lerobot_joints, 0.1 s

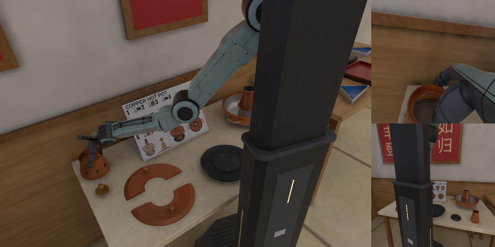R joints -69 31 45 -40 -48 103, 419 640 97, 5 46 -89, 100 -9 0, 115, tips 19 -13 147, 30 125 149, 8 126 150, -13 48 80. Torso joints 740. Base. Camera -625 458 911, 79 -22 -57, -31 -95 -6
{"j1.pos": -68.9, "j2.pos": 31.4, "j3.pos": 45.2, "j4.pos": -40.4, "j5.pos": -47.9, "j6.pos": 103.4, "grip.pos": 100, "thumb_x.pos": 19.5, "thumb_y.pos": -13.0, "thumb_z.pos": 147.5, "index_x.pos": 30.5, "index_y.pos": 125.0, "index_z.pos": 149.2, "middle_x.pos": 8.1, "middle_y.pos": 125.7, "middle_z.pos": 149.9, "ring_x.pos": -13.2, "ring_y.pos": 48.2, "ring_z.pos": 79.6, "t1.pos": 739.7, "forward.pos": 0.0, "left.pos": 0.0, "turn_left.pos": 0.0}

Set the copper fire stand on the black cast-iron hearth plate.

{"j1.pos": -69.0, "j2.pos": 32.1, "j3.pos": 42.9, "j4.pos": -41.5, "j5.pos": -47.0, "j6.pos": 105.3, "grip.pos": 100, "thumb_x.pos": 19.3, "thumb_y.pos": -12.7, "thumb_z.pos": 147.6, "index_x.pos": 30.5, "index_y.pos": 125.0, "index_z.pos": 149.2, "middle_x.pos": 8.1, "middle_y.pos": 125.7, "middle_z.pos": 149.9, "ring_x.pos": -12.9, "ring_y.pos": 48.1, "ring_z.pos": 80.0, "t1.pos": 739.7, "forward.pos": 0.0, "left.pos": 0.0, "turn_left.pos": 0.0}
